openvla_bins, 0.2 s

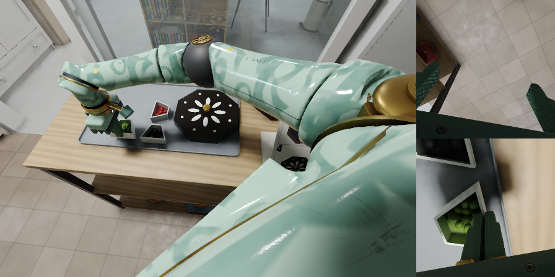R -287 -20 589, 0 53 85, -8 85 -53, 2. L -458 331 298, 0 53 85, -76 55 -34, 110. Base. Camera 549, 0 -53 -85

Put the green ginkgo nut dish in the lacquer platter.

131 118 115 128 128 127 0 128 128 128 128 128 128 255 128 128 128
